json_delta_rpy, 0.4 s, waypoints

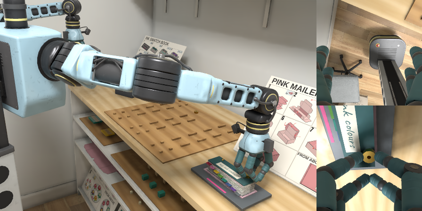R 326 -665 66, -3 -7 -100, 92 -40 0, 14, tips 18 -15 131, 19 15 131, -19 7 128, -19 -6 127. L 416 222 237, 0 0 -100, 0 -100 0, 112, tips 19 66 131, 19 -66 131, -19 -66 131, -19 66 131. Base. Camera -401 -877 538, 74 56 -36, 62 -79 4

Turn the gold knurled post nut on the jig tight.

{"right": {"position": {"x": -4.0, "y": 1.5, "z": 0.1}, "rotation": {"roll": 0.0, "pitch": 0.0, "yaw": -12.6}, "grip": 0.01, "thumb": {"thumb_x": 0.4, "thumb_y": 9.0, "thumb_z": -3.1}, "index": {"index_x": 0.0, "index_y": -14.8, "index_z": -5.5}, "middle": {"middle_x": 0.0, "middle_y": -5.3, "middle_z": -2.1}, "ring": {"ring_x": 0.0, "ring_y": 4.9, "ring_z": -2.3}}, "left": {"position": {"x": 0.1, "y": -0.1, "z": 0.0}, "rotation": {"roll": -0.1, "pitch": 0.0, "yaw": 0.0}}, "base": {"forward": -0.1, "left": -0.1, "turn_left": 0.0}}
